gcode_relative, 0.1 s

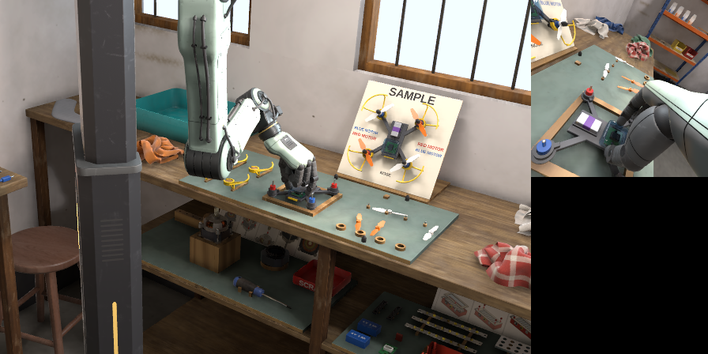R 409 277 56, 15 8 -99, 62 -78 3, 26, tips 20 25 148, 20 86 150, 8 54 76, -14 51 68. Base. Camera -202 -1378 838, 27 88 -40, 96 -27 6

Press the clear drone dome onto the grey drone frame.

G91 G1 X0.0 Y0.0 Z0.5 A0.0 B0.0 C0.0 S14.1
M100 (thumb) -1.5 -22.6 6.0
M100 (index) -3.0 22.1 6.0
